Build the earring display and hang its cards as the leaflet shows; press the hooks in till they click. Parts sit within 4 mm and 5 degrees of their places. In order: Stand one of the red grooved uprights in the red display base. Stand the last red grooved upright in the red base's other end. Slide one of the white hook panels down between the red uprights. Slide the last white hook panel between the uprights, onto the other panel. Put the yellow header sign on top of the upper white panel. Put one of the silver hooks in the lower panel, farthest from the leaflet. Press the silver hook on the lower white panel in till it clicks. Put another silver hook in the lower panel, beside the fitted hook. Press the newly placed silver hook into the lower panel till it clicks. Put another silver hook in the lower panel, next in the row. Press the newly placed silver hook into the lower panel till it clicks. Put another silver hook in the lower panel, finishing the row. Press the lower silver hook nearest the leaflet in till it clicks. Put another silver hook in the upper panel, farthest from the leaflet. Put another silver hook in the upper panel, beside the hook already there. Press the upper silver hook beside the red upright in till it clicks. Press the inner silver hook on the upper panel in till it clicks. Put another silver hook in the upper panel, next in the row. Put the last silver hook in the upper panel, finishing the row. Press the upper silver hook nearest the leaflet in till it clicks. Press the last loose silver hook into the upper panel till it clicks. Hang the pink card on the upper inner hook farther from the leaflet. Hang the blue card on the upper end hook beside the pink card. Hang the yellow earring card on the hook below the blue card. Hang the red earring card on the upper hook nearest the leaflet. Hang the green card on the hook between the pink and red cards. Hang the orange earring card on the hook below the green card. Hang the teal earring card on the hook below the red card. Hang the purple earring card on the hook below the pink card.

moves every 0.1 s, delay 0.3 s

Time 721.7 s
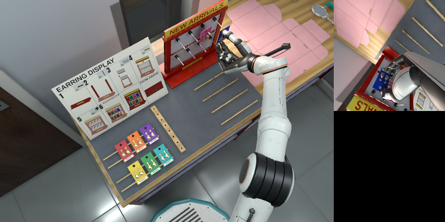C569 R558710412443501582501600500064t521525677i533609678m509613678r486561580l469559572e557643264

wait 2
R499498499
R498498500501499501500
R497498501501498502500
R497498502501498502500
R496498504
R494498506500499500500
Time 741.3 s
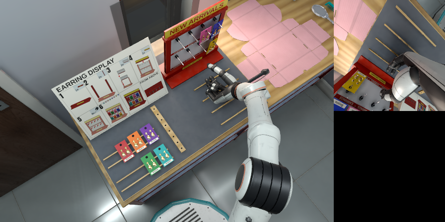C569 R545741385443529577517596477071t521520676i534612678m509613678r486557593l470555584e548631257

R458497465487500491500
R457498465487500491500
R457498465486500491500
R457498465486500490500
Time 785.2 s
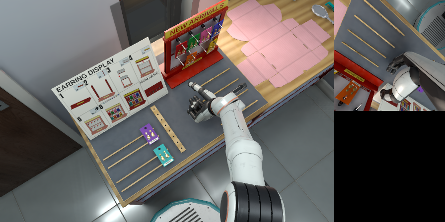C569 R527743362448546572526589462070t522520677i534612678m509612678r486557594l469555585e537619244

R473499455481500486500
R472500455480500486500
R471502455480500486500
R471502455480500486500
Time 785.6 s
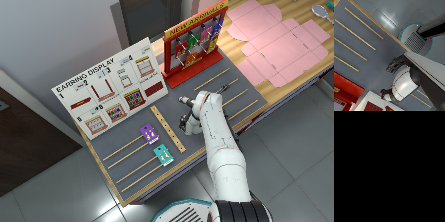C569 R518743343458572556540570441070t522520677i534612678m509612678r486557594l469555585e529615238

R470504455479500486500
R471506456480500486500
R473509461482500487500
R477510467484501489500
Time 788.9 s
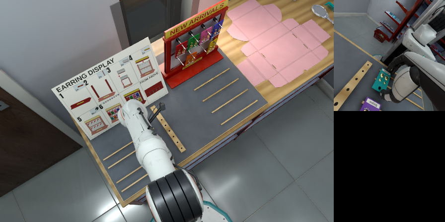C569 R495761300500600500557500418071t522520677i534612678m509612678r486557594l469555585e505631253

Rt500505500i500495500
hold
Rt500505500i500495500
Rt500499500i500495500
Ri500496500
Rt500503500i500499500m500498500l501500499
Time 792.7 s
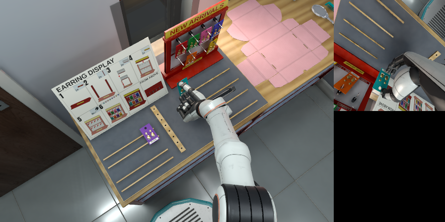C569 R519741371446528580516596477064t520524677i534607678m509612678r486560580l469560572e537622248

R502501522510500507500
R500500518509500505500
R499500513507500504500
R498500508504500503500
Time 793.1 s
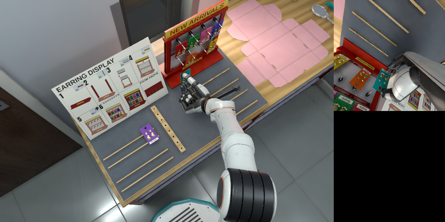C569 R521741382444509583505600492064t520524677i534607678m509612678r486560580l469560572e541629256

R498500504502500502500
hold
hold
hold
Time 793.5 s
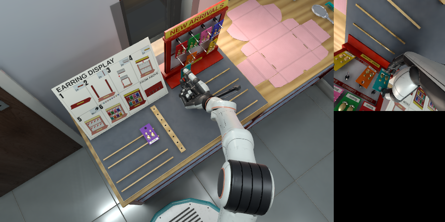C569 R521741387444501583501600499064t520524677i534607678m509612678r486560580l469560572e542633260

hold
hold
R498499498
hold
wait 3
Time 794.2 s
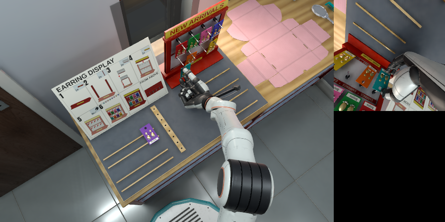C569 R520741386444501583501600499064t520524677i534607678m509612678r486560580l469560572e541633260

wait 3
R499499500501499501500
R498499501501498502500
R498499501501497502500
R498499502501497503500
R496499505
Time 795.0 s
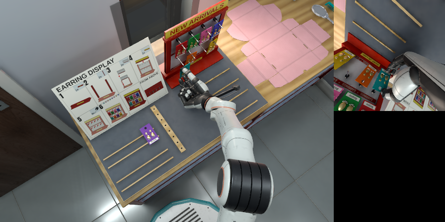C569 R520741387443500582499600500064t520524677i534607678m509612678r486560580l469560572e542633260

R494499507500499501500
R493499508500499500500
R493498509
R493499509
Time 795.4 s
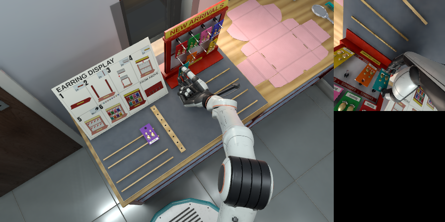C569 R518741389441498580496600500064t520524677i534607678m509612678r486560580l469560572e542636263

R494499508
R496500504
R498500501
hold
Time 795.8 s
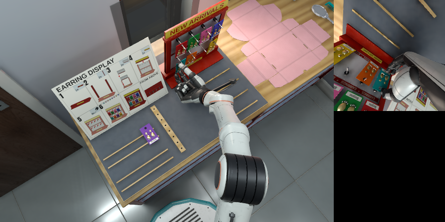C569 R515741394440498580497600500064t520524677i534607678m509612678r486560580l469560572e541638265

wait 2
Rt502513498i499494499m500494499l501499501
Rt502507499i500499500m500497500r500498503l501499502
Rt501499500i500503500m500499500r500498508l501497507
Rt501497500i500505500m500501500r500498512l501497511
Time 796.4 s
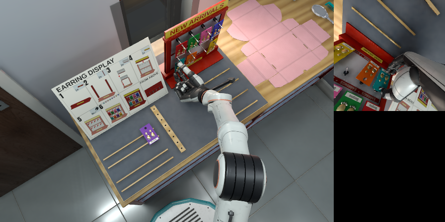C569 R514741394440498580497600500064t520524677i534607678m509612678r486560580l469560572e541639265

Rt501496500i500505500r500499510
Rm500501500r500499506
Rl500500502
Rr500500501
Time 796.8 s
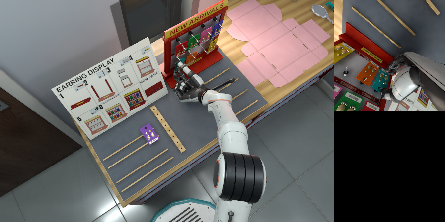C569 R514742394440498580497600500068t521522677i534611678m509612678r486557591l470556583e541639265

hold
R501498498
hold
R501499497
R501499496
R503499494
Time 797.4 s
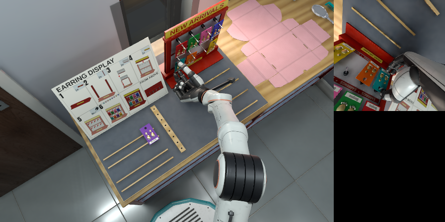C569 R515741394440498580497600500070t522520677i534612678m509612678r486557594l470556585e541638265

R506498490
R509498485
R510498480498500499500
R511498474495500497500
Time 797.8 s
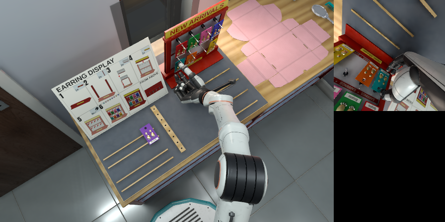C569 R516742392440498580497600500070t522520677i534612678m509612678r486557594l470556585e541637264

R507497471492500494500
R500497470489500492500
R493497473488499491500
R490497475488499490500
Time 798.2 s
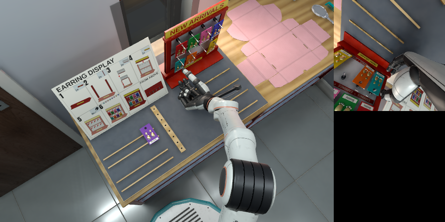C569 R521742381441506580501600493070t522520677i534612678m509612678r486557594l470556585e542631258

R488497478488500491500
R486497480488500492500
R485498481488500491500
R484498481488500491500
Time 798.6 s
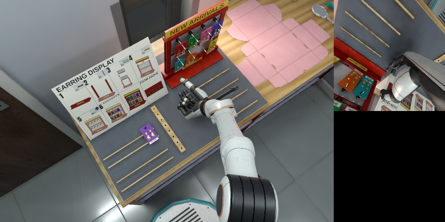C569 R517742370443528577515596476070t522520677i534612678m509612678r486557594l470556585e537623249

R482498479487500490500
R479499477485500489500
R476499475483500488500
R474499474482500487500
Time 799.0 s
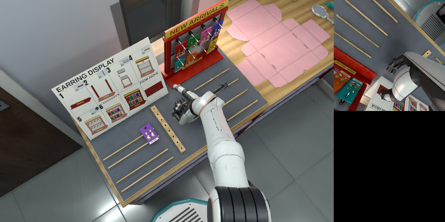C569 R511743361448549570527587459070t522520677i534612678m509612678r486557594l470556585e532619245

R472500472481500486500
R471501472480500485500
R469502472479500484500
R468503473480500485500
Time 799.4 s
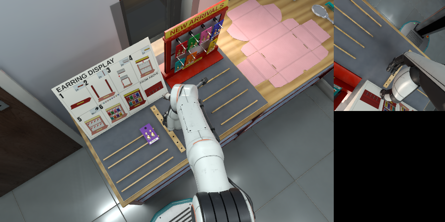C569 R501744348460574553542567439070t522520677i534612678m509612678r486557594l470556585e524620245

R468505473480500485500
R469507474481500486500
R471509477482501487500
R477509481485501489500
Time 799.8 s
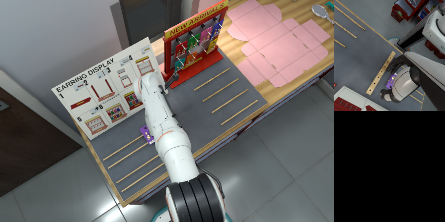C569 R489746335480594527554534423070t522520677i534612678m509612678r486557594l470556585e511629253

R483510486489500492500
R489509490492500495500
R494507495495500497500
R497504497497500498500
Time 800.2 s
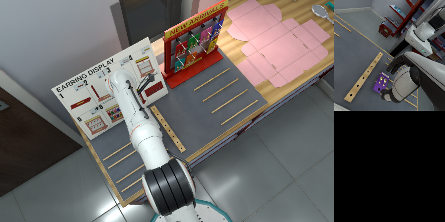C569 R480750325497600506557506418070t522520677i534612678m509612678r486557594l470556585e500643261

R498502498498500499500
hold
hold
hold
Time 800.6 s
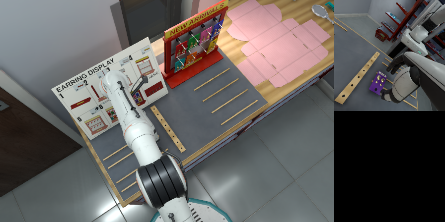C569 R478753323501600500557499418070t522520677i534612678m509612678r486557594l470556585e498648264

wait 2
R502499500
hold
R502500500
hold
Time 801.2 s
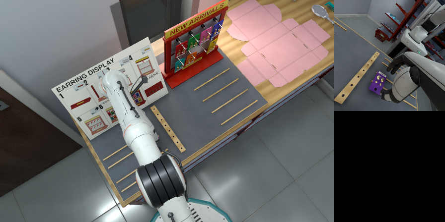C569 R478753324500600499557499418070t522520677i534612678m509612678r486557594l470556585e498648264

hold
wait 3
R501504499
R501511499
R501517499
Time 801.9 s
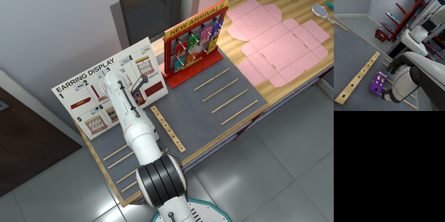C569 R478753324500600500557499418070t522520677i534612678m509612678r486557594l470556585e498648264

R501518499
R501513499501500500500
R501507498
hold
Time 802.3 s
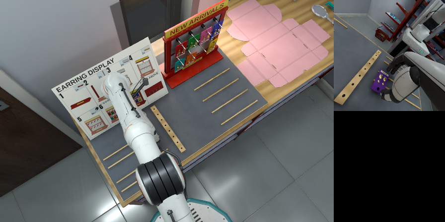C569 R479760324501600499557499418070t522520677i534612678m509612678r486557594l470556585e497651265

hold
Rt499501500
hold
Rt500503500i500497500
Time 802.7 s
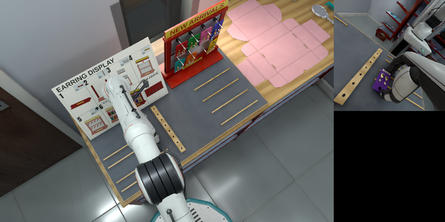C569 R479761324501600500557500418070t521520677i534612678m509612678r486557594l470556585e497651265

Rt500505500i500495500
Ri500499500
Rt500505500i500501500
Rt500502500i500499500m500499500
Rt500508499i499495499m500496499r500500497l501500498
Rt501513498i499492499m500493499r500500496l501500496
Rt501514498r500500496
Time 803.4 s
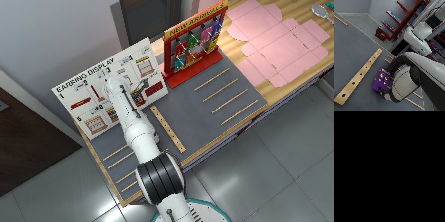C569 R479761324500600500557500418067t521523677i534611678m509612678r486557594l470556585e497651265

Rt501514498r500500496l501501496
Rr500500496l501501496
Rr500500496
Rr500501496l500501497
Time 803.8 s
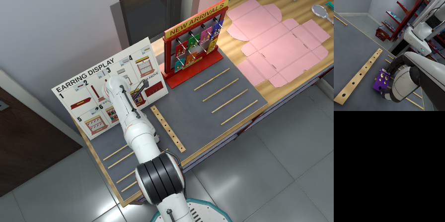C569 R479761324500600500557500418064t521524676i533608678m509612678r486557589l470556580e497651265

Rr500501496l500501497
hold
R500499499r499501497l500501497
R501496499
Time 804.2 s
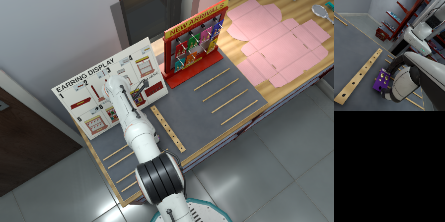C569 R479761324500600500557500418064t521524676i533608678m509612678r487558584l470558576e497651265

R504488501502500501500
R508480505505500503500r500502498l500501499
R516475512509500507500
R524474518513500509500
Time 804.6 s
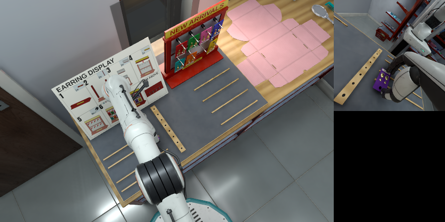C569 R479759324500600501557501418064t521525676i533608678m509612678r486558581l469559573e498649265

R532478525516500511500r499502499
R536483529517500512500
R539488533518500512500
R540491534518500512500
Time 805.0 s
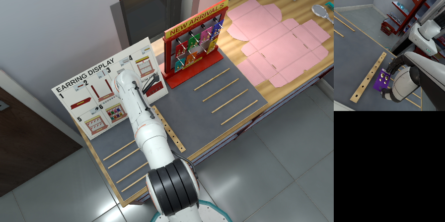C569 R488749333487597520556523420064t521525676i533608678m509612678r486560580l469560573e508635258

R540493533518500512500
R540494534519500512500
R539496534519500513500
R538498534518500512500
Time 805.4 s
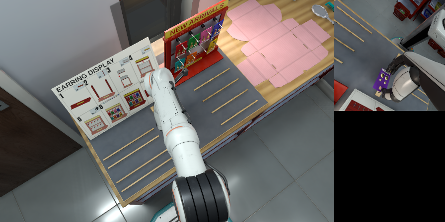C569 R503745349470585544548553430064t521525676i533608678m509612678r485561579l469560573e521626252

R538498535518500512500
R537499534518500512500
R536499533518500511500
R532500531517500510500
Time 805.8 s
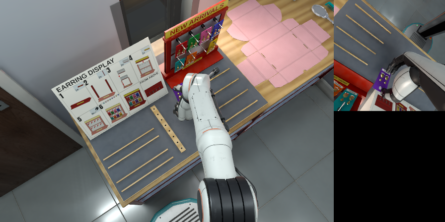C569 R519743366456563564536578448064t521525676i533608678m509612678r485561579l469560573e532624251

R530501531516501510500
R529501531515501510500
R527501531515500510500
R524501531515500509500
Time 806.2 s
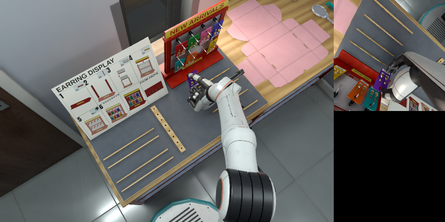C569 R533742382448537577521593469064t521525676i533608678m509612678r485561579l469560573e542629256

R520501529514500508500
R515500525512500507500
R509500520509500506500
R504500515507500505500
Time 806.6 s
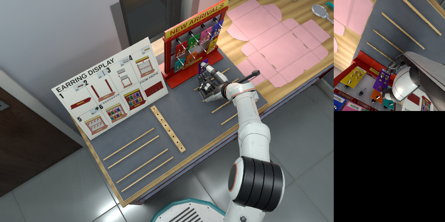C569 R543741396444514582508599489064t521525676i533608678m509612678r485561579l469560573e550639263

R499499509505500503500
R498499505
R498499501501500501500
hold
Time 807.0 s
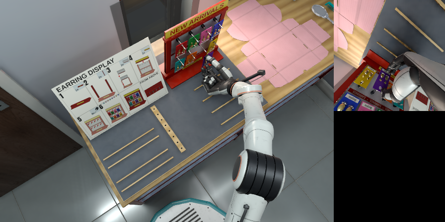C569 R547741403444501583501600499064t521525676i533608678m509612678r485561579l469560573e554646268

R499499499
hold
hold
hold
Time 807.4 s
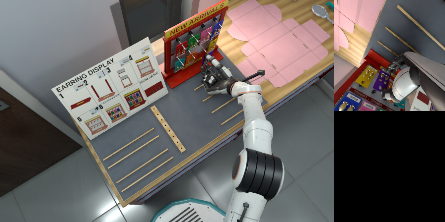C569 R546741404444500583500600500064t521525676i533608678m509612678r485561579l469560573e554646268

hold
hold
R498498498
hold
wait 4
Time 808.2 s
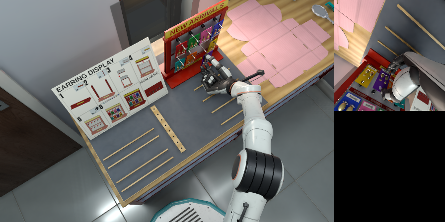C569 R546741404444500583500600500064t521525676i533608678m509612678r485561579l469560573e554646268

R499498498
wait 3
R499498500501499500500
R499498501501498501500
R499498501500497502500
R498497502500496502500
R496497504
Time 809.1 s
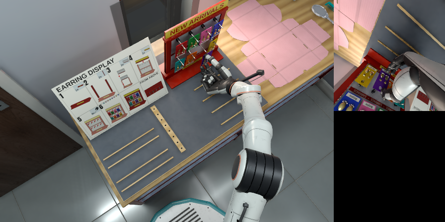C569 R545741404443500582500600500064t521525676i533608678m509612678r485561579l469560573e554647268

R495499506501499501500
R493498508
R492498509
R492499509
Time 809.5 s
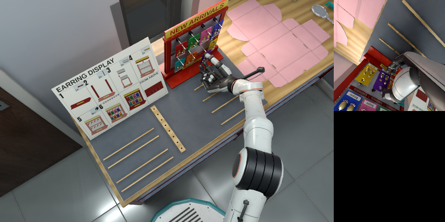C569 R544740406440498580498600500064t521525676i533608678m509612678r485561579l469560573e554650270

R494501508
R497500505
R499500501
hold
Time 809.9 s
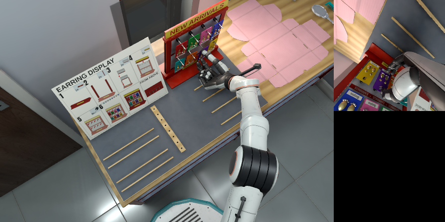C569 R541740410440498580497600501064t521525676i533608678m509612678r485561579l469560573e553653272

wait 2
Rt501512499r500500501
Rt501506499i500499500m500496499r500497504l500500503
Rt501499500i500502500m500499500r500499507l502495507
Rt501496500i500504500m499500500r500498508l502496510
Rl501497508
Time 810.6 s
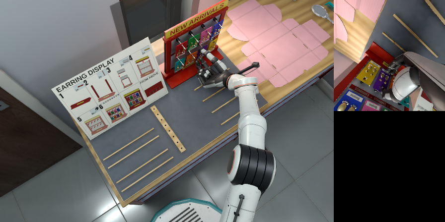C569 R540741412440498580497600501064t521525676i533608678m509612678r486561580l469560573e553654273

Rt500496500l500500505
R500499498t500499500r500500503
Rm501500500r500500503
R500499497r500500503
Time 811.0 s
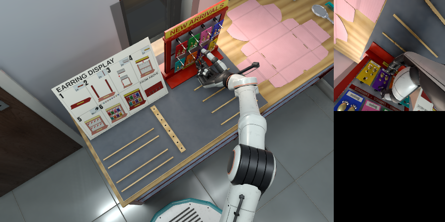C569 R540741412440498580497600501069t522521676i533612678m508612678r486558589l470555583e553654273

R501498497r500500502
R501498497r500499502
R502499496
R504499492
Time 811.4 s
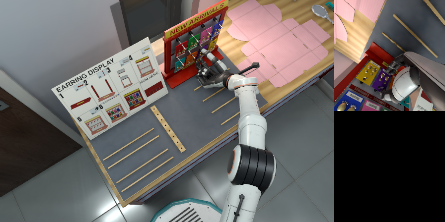C569 R540741411440498580497600501070t521521676i533612678m509612678r486558592l470556584e553653272

R507498487
R509497481
R510494475
R505489469500500499500
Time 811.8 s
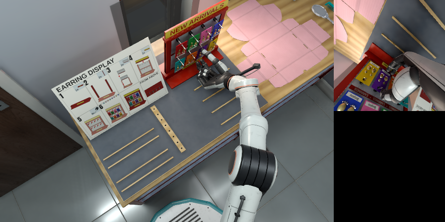C569 R542741409440498580497600501070t521521676i533612678m509612678r486557593l470556584e554651271

R496481466500501499500
R485475465
R475470467500501499500
R469466470
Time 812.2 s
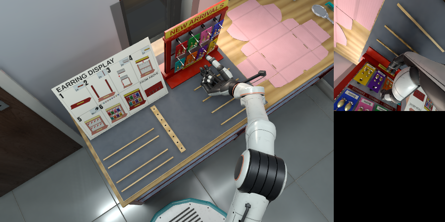C569 R545738398440498580498600501070t521521676i533612678m509612678r486557593l470556584e554640264

R467465472500500499500
R467466473499500499500
R467467473
R470469474500500500500
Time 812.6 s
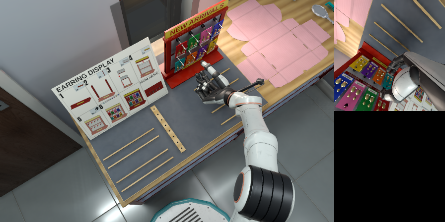C569 R535725384442499582499600501070t521521676i533612678m509612678r486557593l470556584e546625250

R476474477
R484481481500500500500
R492488486
R496493491
